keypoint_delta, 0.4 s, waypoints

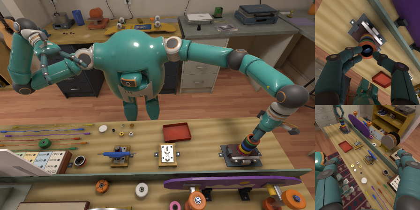R -374 328 490, 66 53 -53, -57 -11 -81, 126, tips 0 -75 146, 12 74 147, -12 74 147. L 387 557 313, 0 100 1, -73 1 -69, 22, tips 0 20 145, 12 -19 146, -12 -19 146. Base. Camera 1543, -3 74 67, 100 4 0

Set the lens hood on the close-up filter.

R500501499500499500500500500 L497497499494500494506500506t500507500i500493500m500493500 B500500500
